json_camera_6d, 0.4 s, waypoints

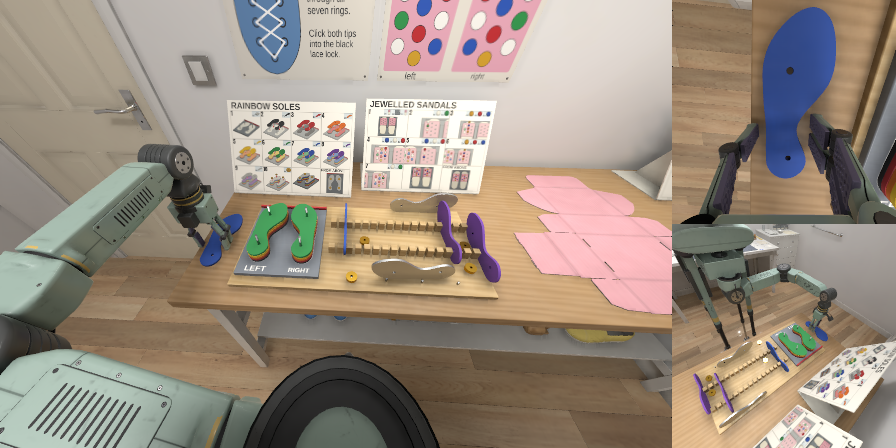R -343 48 628, 0 71 70, 100 -2 2, 64. Base. Head 3 45. Camera 496, 0 -71 -71
{"arm": {"position": [-0.343, 0.048, 0.628], "rotation": [-0.034, -0.704, 0.709, 0.999, -0.024, 0.025], "gripper": 0.064}, "base": [0.000, 0.000, 0.000], "head": [0.051, 0.785]}

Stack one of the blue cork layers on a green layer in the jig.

{"arm": {"position": [-0.343, 0.048, 0.628], "rotation": [-0.026, -0.704, 0.710, 1.000, -0.018, 0.019], "gripper": 0.020}, "base": [0.000, 0.000, 0.000], "head": [0.050, 0.785]}
